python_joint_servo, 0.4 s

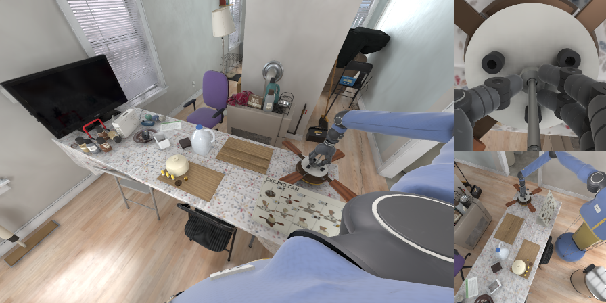R joints 65 85 -94 81 -61 2 42, 512 -863 880, -1 1 -100, 71 71 0, 15, tips 0 -20 176, 15 18 177, -15 18 177. Torso joints 881. Base. Head -23 46. Camera 127 -41 1698, 64 -27 -72, -39 -92 0
arm.servo_j([1.126, 1.486, -1.634, 1.421, -1.070, 0.039, 0.733])
arm.gripper.move(0.015)
arm.move_thumb(0.000, -0.020, 0.176)
arm.move_index(0.015, 0.018, 0.177)
arm.move_middle(-0.015, 0.018, 0.177)
torso.move(0.881)
base.move(0.000, 0.000, 0.000)
head.move(-0.399, 0.799)

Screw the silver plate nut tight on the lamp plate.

arm.servo_j([1.123, 1.481, -1.645, 1.418, -1.056, 0.040, 1.513])
arm.gripper.move(0.000)
arm.move_thumb(0.000, -0.017, 0.175)
arm.move_index(0.015, 0.016, 0.177)
arm.move_middle(-0.015, 0.016, 0.176)
torso.move(0.882)
head.move(-0.397, 0.799)
